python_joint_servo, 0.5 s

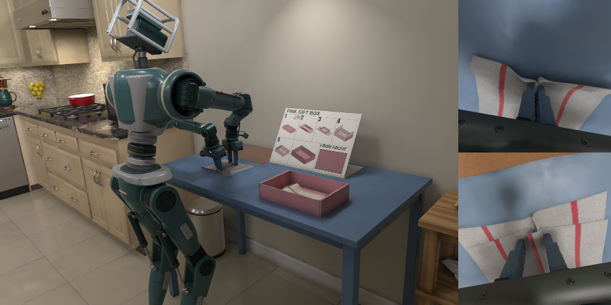R joints 76 0 -112 58 91 -65 -120, 490 18 815, -3 0 -100, 1 -100 0, 30. L joints 55 17 -93 101 41 -84 88, 383 5 816, 24 0 -97, 0 100 0, 4. Torso joints 457. Base. Camera -709 -1260 1374, 65 71 -28, 72 -69 -7
right.servo_j([1.335, -0.008, -1.957, 1.012, 1.596, -1.142, -2.094])
right.gripper.move(0.030)
left.servo_j([0.966, 0.296, -1.619, 1.757, 0.713, -1.460, 1.532])
left.gripper.move(0.004)
torso.move(0.457)
base.move(0.000, 0.000, 0.000)

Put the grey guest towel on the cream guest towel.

right.servo_j([1.329, 0.000, -1.960, 1.013, 1.594, -1.141, -2.099])
right.gripper.move(0.017)
left.servo_j([0.965, 0.296, -1.620, 1.754, 0.716, -1.459, 1.530])
left.gripper.move(0.000)
